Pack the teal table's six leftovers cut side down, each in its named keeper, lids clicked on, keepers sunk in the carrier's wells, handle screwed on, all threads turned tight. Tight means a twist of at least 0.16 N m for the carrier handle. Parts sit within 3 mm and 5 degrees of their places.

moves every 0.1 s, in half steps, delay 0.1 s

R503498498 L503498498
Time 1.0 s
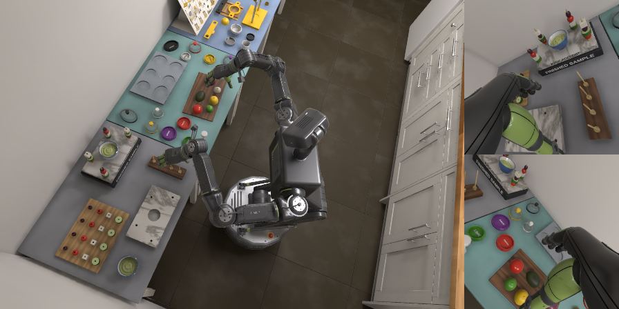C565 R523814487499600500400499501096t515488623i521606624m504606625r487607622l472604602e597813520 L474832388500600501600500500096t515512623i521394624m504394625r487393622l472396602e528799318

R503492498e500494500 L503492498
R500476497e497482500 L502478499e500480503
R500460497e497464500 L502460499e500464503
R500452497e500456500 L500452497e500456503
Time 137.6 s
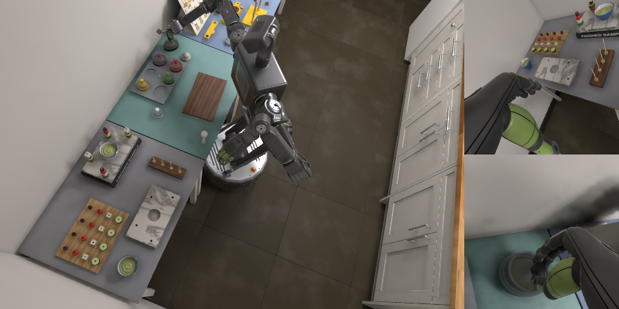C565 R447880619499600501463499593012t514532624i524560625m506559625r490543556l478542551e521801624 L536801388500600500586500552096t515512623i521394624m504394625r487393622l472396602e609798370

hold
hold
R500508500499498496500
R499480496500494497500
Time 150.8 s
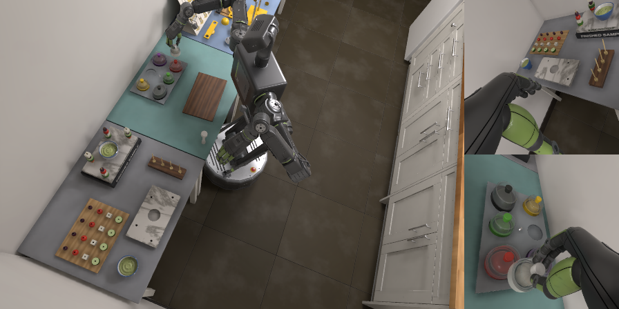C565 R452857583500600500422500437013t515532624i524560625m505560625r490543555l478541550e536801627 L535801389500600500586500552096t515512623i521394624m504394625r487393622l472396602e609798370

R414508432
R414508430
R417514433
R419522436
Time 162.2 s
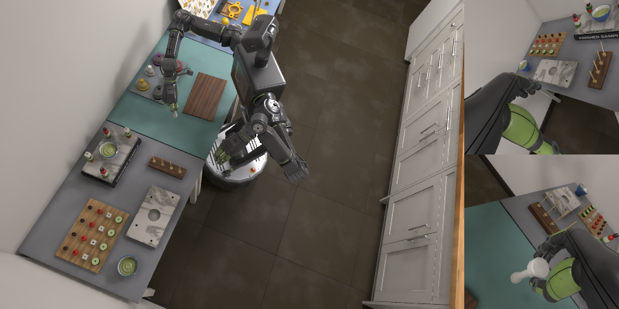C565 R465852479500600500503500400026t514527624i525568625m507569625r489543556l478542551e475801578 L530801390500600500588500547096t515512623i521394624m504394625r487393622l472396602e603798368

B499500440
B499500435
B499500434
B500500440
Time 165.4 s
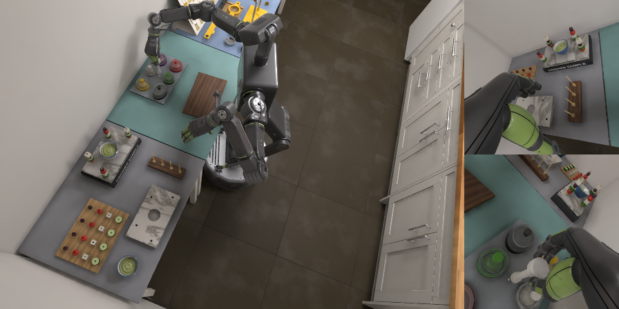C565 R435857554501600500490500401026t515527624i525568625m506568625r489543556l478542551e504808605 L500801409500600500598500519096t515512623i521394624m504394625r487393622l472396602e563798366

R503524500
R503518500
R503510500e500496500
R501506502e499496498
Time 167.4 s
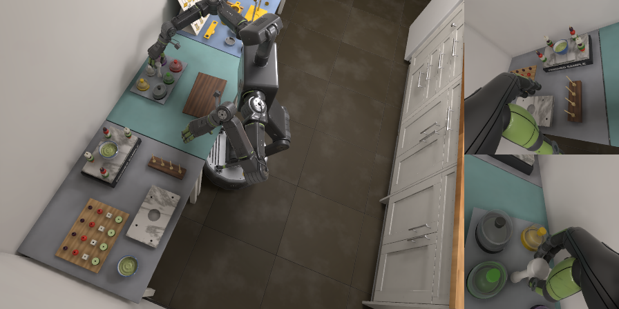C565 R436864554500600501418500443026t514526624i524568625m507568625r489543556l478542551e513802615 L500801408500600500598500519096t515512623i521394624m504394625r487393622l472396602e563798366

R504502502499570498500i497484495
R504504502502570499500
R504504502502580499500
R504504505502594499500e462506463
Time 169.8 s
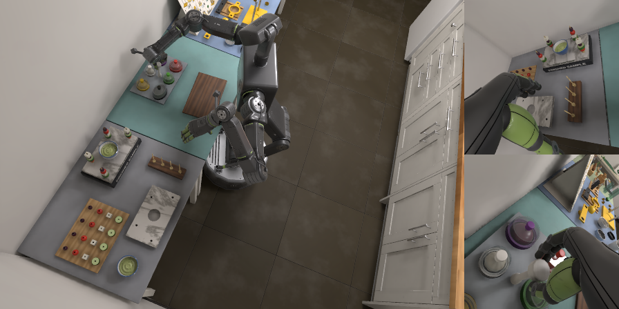C565 R436865553499600501504499600039t513519625i523573625m507574625r490542557l478541553e489797578 L499801408500600500598500519096t515512623i521394624m504394625r487393622l472396602e563798366

R506498501499392498500t502501500m500499500l501499503e530462570
R504500502497390500500r500499503l501498504
R503498500497392500500r500500502l501499503
R503496500497392500500r500500502e548484577
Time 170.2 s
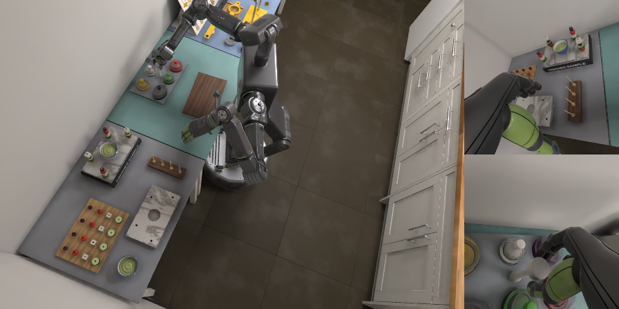C565 R436864553499600500430499572038t515520625i523573625m507573625r490541563l479539558e497791595 L500801408500600500598500519096t515512623i521394624m504394625r487393622l472396602e562798366

R503498500498390501500r500500502
R503498500498392501500r500500502l500500501
R503498500497394500500e549494555
R501496502497406500500e535480533
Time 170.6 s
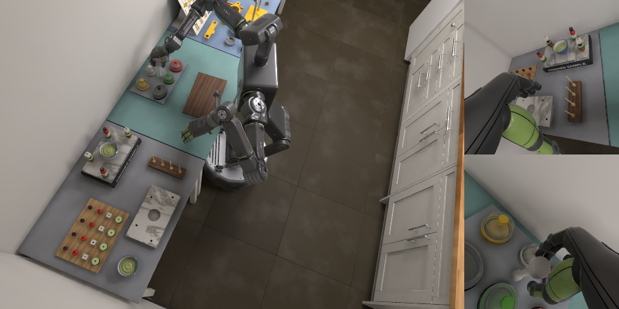C565 R436865554500600501400500499038t515520625i523574625m507573625r490541565l478539559e508789609 L500801409500600500598500519096t515512623i521394624m504394625r487393622l472396602e563798366

R498496501497426502500
R498496501498440501500
R500498503498446501500
R500496503500446503500
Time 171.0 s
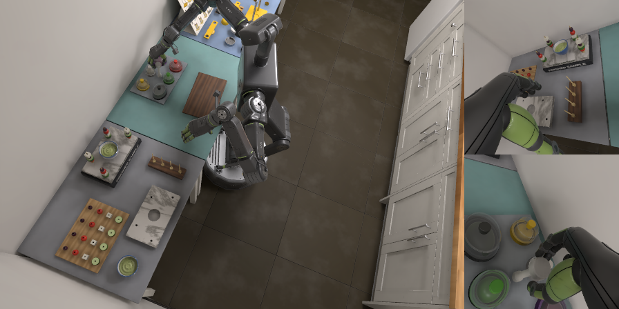C565 R436865553500600501412500452038t515520625i523573625m507573625r490541566l478539559e511788612 L500801409500600500598500519096t515512623i521394624m504394625r487393622l472396602e563798366

R500498503500444503500e504548512
R498498501500442500500e502564509
R500498503500440500500e494570499 Le502500499
R501498502501428502500e482572483
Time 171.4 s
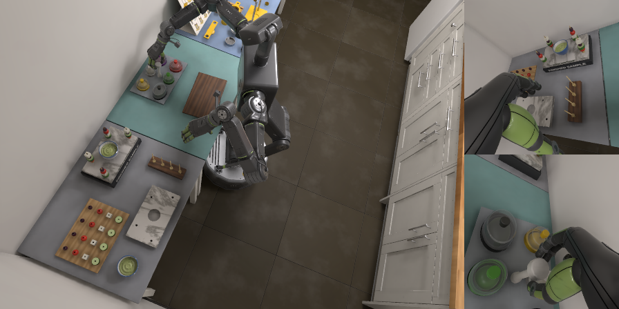C565 R435864554500600501440501420038t515520625i523573625m507573625r490541566l478539559e511800613 L500801409500600500598500519096t515512623i521394624m504394625r487393622l472396602e563798366

R502498503501414502500
R501498502500402500500
R500496500498394501500
R502498499498414501500
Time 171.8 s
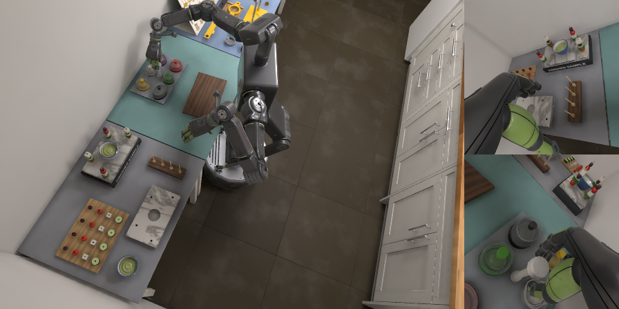C565 R435865554500600500506500400038t515520625i523573625m507573625r490541566l478539559e501809601 L500801409500600500598500519096t515512623i521394624m504394625r487393622l472396602e563798366

R503498500500458500500
hold
hold
R502498503501500502500
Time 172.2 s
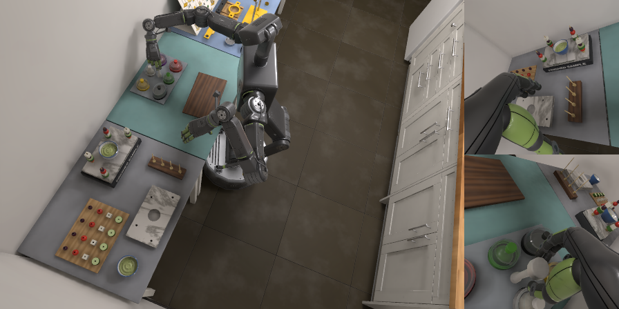C565 R436864554500600500524500403038t515520625i523573625m507573625r490541566l478539559e498810596 L500801408500600500598500519096t515512623i521394624m504394625r487393622l472396602e563798366

R501498502
hold
Rt500506500i500496500m500495500
R503498500500502500500
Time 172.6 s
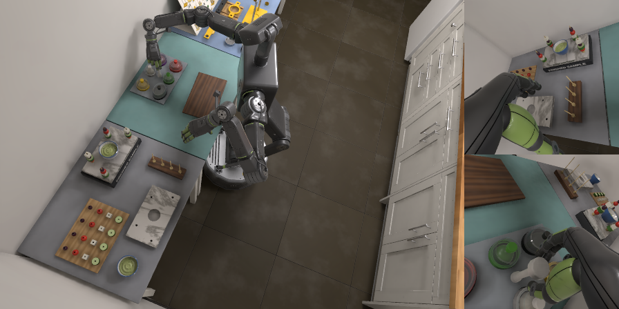C565 R436865554499600500524501403036t515521625i523573625m507572625r490541566l478539559e498810596 L499801408500600500598500519096t515512623i521394624m504394625r487393622l472396602e563798366

R503498500500506500500i500496500m500495500
R501498502500514500500t500501500i500495500m500501500
R501498502500538500500t501511497i500496499m499495498r500500499l501500499
R502500503500576500500t503523493i499491497m499489496r500500497l501500497e548492567
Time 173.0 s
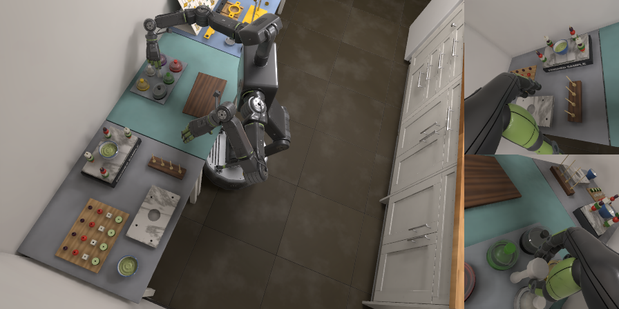C565 R435864553500600501510501401030t514524625i524569626m507570625r490541565l479539559e500810600 L500801408500600500598500519096t515512623i521394624m504394625r487393622l472396602e563798366

R504500502500594500500t503525492i499490497
R506498501498592501500t503521494r500500497e549474558
R504498499498584501500t504525492i498487497m500487496r500500497l501501497
R503498498500576500500t505528490i498486496m500486495e525460526
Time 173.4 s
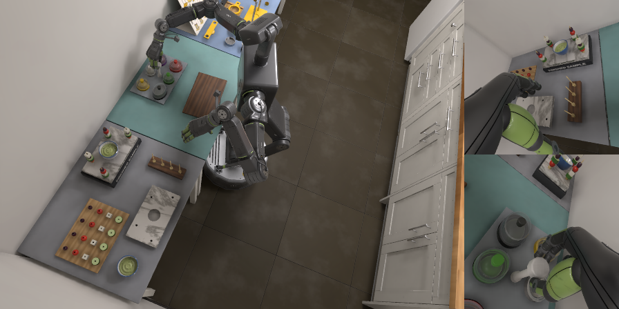C565 R436865554500600501446501416027t514526624i524569625m506569625r490541562l479539556e511805613 L500801409500600500598500519096t515512623i521394624m504394625r487393622l472396602e563798366

R503498498499568498500t505530489i498485496m500485494r500500497
R503500498499564498500r500501497l500500498
R505500496500564500500t506530489l500500498e499472498
R506500498502566499500
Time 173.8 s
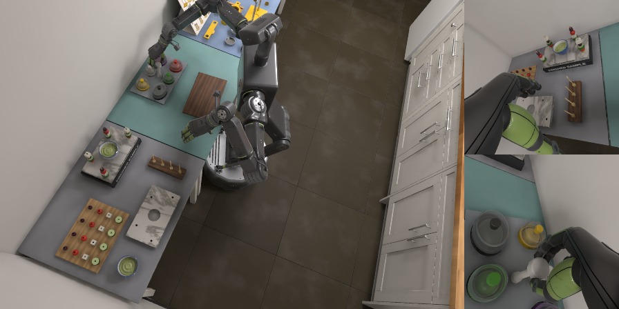C565 R436864554500600500413500451026t513527624i525568625m507569625r490541558l479540553e513798615 L500801409500600500598500519096t515512623i521394624m504394625r487393622l472396602e563798366

R503500498502568499500i497486496r500501498l500501498
R503502498502574499500e475500477
R503502498502588499500
R502502499503600498500t508529489r500501499l500501499e449500446
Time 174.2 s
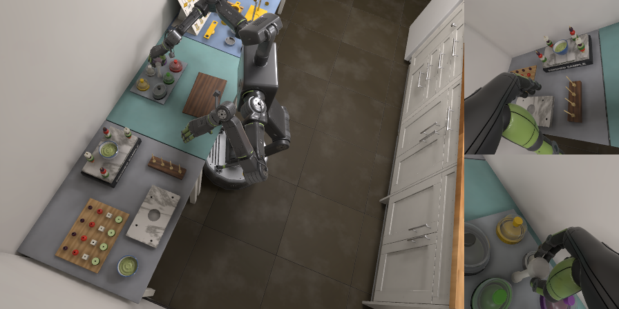C565 R436864554499600499400499506027t513527624i524569625m507569625r490542557l478541551e509797611 L500801409500600500598500519096t515512623i521394624m504394625r487393622l472396602e563798366

R502502499503606498500 Le500500500
R503502500504610499500
R500502500504612499500
R500500500503612498500
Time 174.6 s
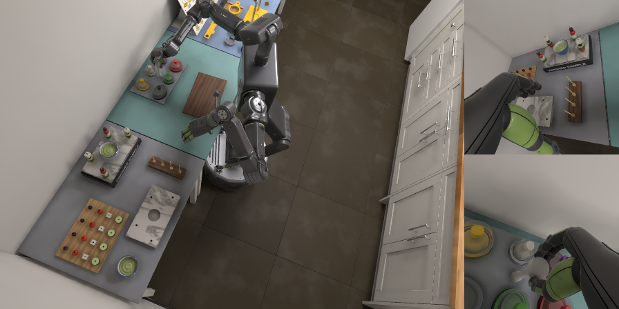C565 R436864553499600499434500575027t515527624i524569625m507568625r490543556l478542551e497798596 L500801408500600500598500519096t515512623i521394624m504394625r487393622l472396602e563798366

R500500503503612498500
R500502503502612499500e461518412
R502502503502612499500e467494410 Le498500501
R502500503502602499500e473482415 Le499500498
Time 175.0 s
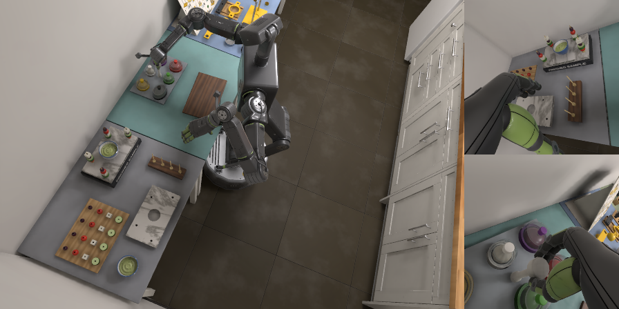C565 R436864553499600499510501599027t516526624i524569625m507568625r490543556l478542551e489801578 L500801408500600500598500519096t515512623i521394624m504394625r487393622l472396602e563798366

R501500504502562499500
R501500504502524499500
hold
hold
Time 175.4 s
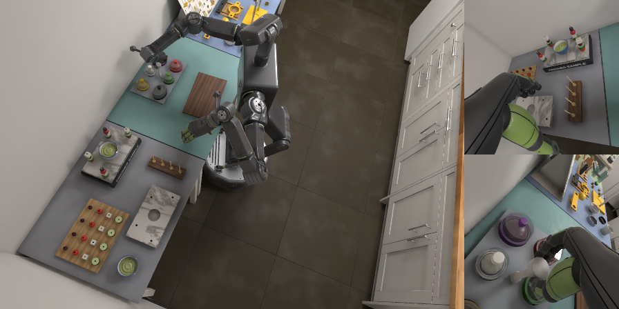C565 R436865553499600500537500593027t515526624i524569625m507568625r490543556l478542551e487800572 L500801408500600500598500519096t515512623i521394624m504394625r487393622l472396602e563798366

R501498502500500500500
hold
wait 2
R501498504t503524492i498488497m499489497
R501498504500496497500t501510498i499495499m500496499
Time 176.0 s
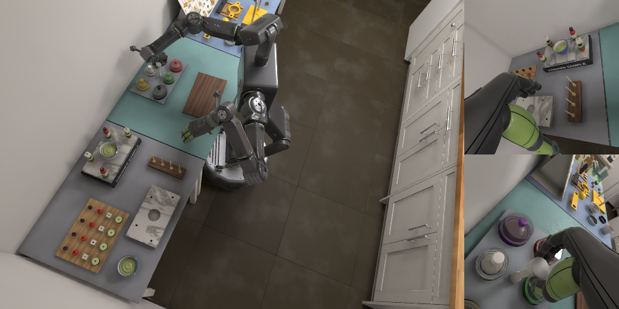C565 R436864553498600500537501593027t516526624i524569625m507568625r490543556l478542551e487800572 L500801408500600500598500519096t515512623i521394624m504394625r487393622l472396602e563798366

R501498504500488497500t500499500i500501500m500501500
R501498504502476499500t500497500i500503500m501503500
R501500504500444500500t500496500i500504500m501504500
R502500503499410498500e518472557
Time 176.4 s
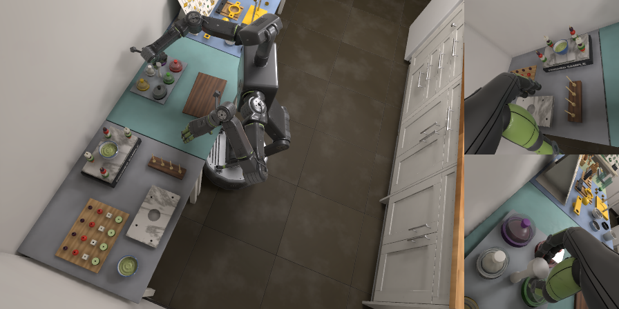C565 R436864553499600501524500597032t515523624i523571625m507570625r490543556l478542551e488798576 L500801408500600500598500519096t515512623i521394624m504394625r487393622l472396602e563798366

R505498504499394498500i501500500m500502500
R506496501500390500500i500499500m499500500e531466571
R504498499498390501500m500499500
R504498499497390500500t500499500
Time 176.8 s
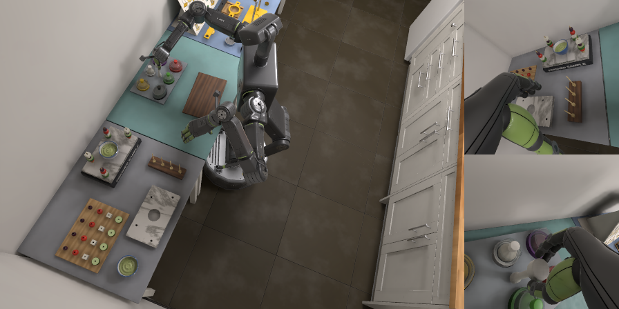C565 R436864553499600501448499585036t515521624i524572625m507572625r490543556l478542551e495792592 L500801409500600500598500519096t515512623i521394624m504394625r487393622l472396602e563798366

R503498500497392500500m500501500r500498503l500499501e551486577
R503498500497392500500r500498507l501498505
R503498500497394500500
R503498500498396501500l500500503e543494547
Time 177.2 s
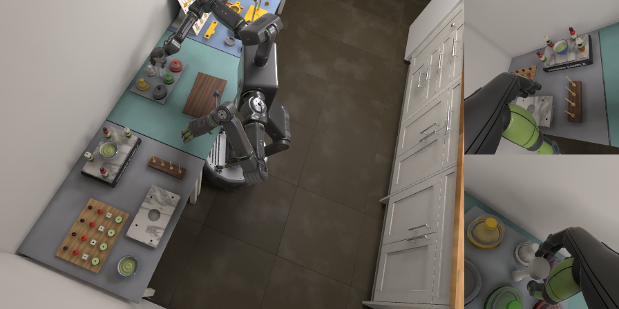C565 R436865553500600501402500521037t515520624i523572625m507573625r490541560l478540553e506790607 L500801409500600500598500519096t515512623i521394624m504394625r487393622l472396602e563798366

R501496502497414502500l500500502
R500496503497432502500m500499500e515490514
R498496501498442501500
R498496501498446501500
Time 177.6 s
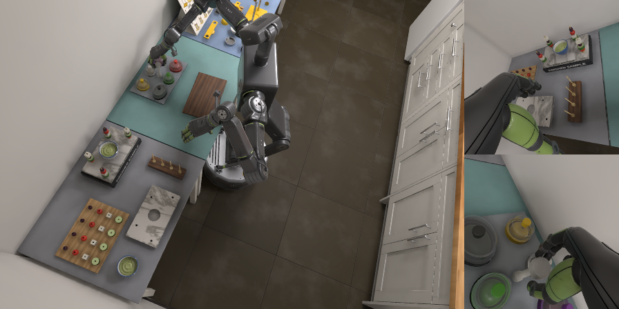C565 R436865554500600501408500461037t515520624i523572625m506573625r490541563l478540556e511788611 L500801409500600500598500519096t515512623i521394624m504394625r487393622l472396602e563798366

R500498503498444501500r500500501l500500501e506534511
R500498503501442502500i500501500r500500502l500500502e503558510
R501498502501442502500e499566506
R501498502500438500500r500500502e492568493
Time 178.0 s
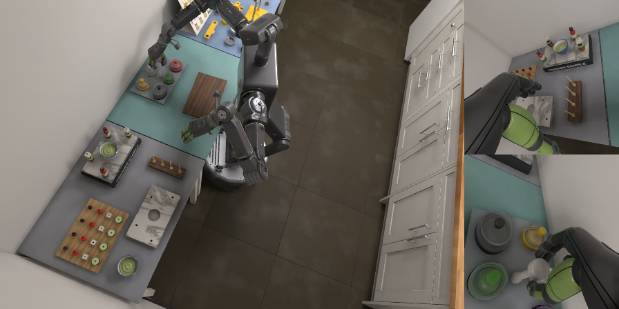C565 R436864553500600501431501427037t515520624i523573625m506573625r490541564l478540558e511798613 L500801409500600500598500519096t515512623i521394624m504394625r487393622l472396602e563798366

R500498503500422500500l501500501e479570476
R501498502498408501500
R501498502498398501500
R500498500501398502500l500499501
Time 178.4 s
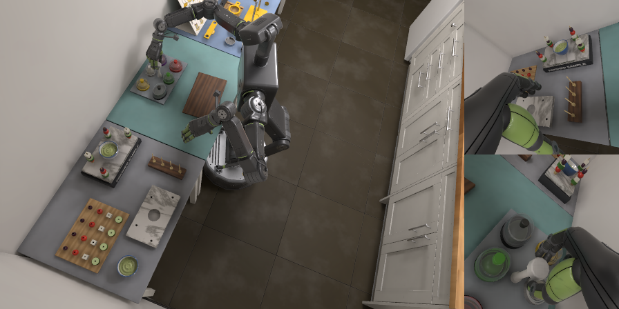C565 R436865554500600500484500401037t515520624i523573625m506573625r490541566l479540559e503809604 L500801409500600500598500519096t515512623i521394624m504394625r487393622l472396602e563798366

R502496499501432502500
R503496500500472500500
hold
hold
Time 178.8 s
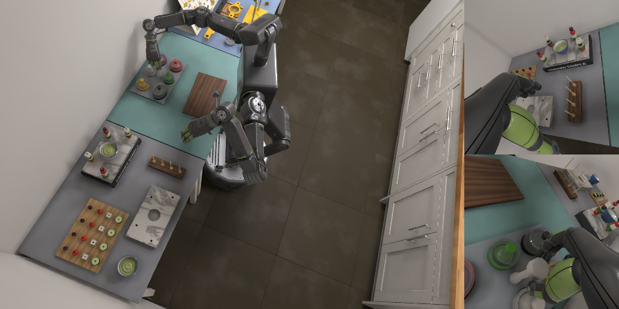C565 R436865553500600500525500403037t515520624i523573625m506573625r490541566l479539560e498810596 L499801408500600500598500519096t515512623i521394624m504394625r487393622l472396602e563798366

hold
hold
hold
R500500500501500502500
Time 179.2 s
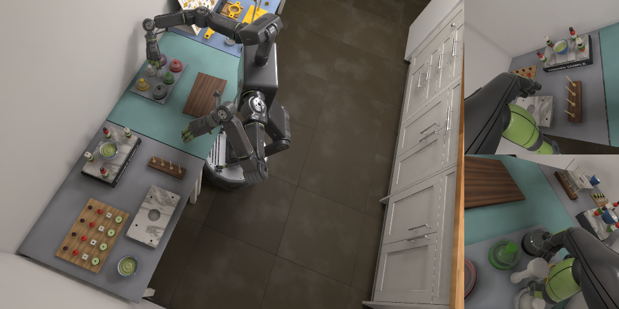C565 R436864554500600500525500403037t515520624i523573625m506573625r490541566l479539560e498810596 L500801409500600500598500519096t515512623i521394624m504394625r487393622l472396602e563798366

hold
hold
hold
R504498502500502500500t500505500i500496500m500495500
R505496504499506498500
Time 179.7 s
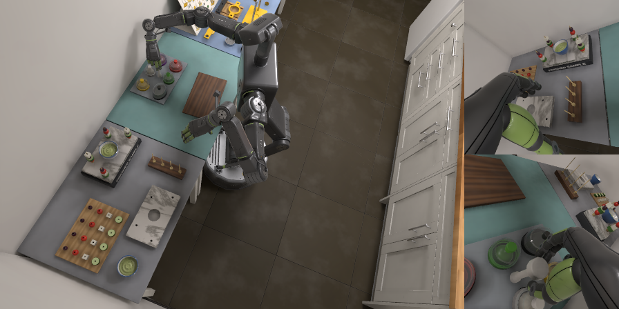C565 R435865553500600500525501403037t515520624i523573625m506573625r490541566l479539560e498810596 L500801409500600500598500519096t515512623i521394624m504394625r487393622l472396602e563798366

R504496502499512498500t500505500i500496500m500495500
R503498500500522500500t500504500i500495500m500501500
R504500502501556502500t500499500i500495500m500501500e539492555
R504500502500588500500t501505499i500498500m500496499
